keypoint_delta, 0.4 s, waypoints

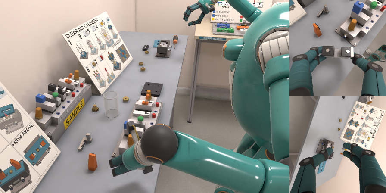R 236 364 1360, -74 65 -17, -60 -75 -27, 26, tips 0 -22 145, 12 21 147, -12 21 147. L -39 514 482, -28 80 54, 90 2 44, 56, tips 0 36 145, 12 -37 146, -12 -37 146. Base. Camera 1438, 0 53 85, 100 0 0

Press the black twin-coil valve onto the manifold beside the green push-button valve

R500500500502504502497497499t500500500i500500500m500499500 L499423591509513476526503516t500473492i500522495m500522495 B500500500
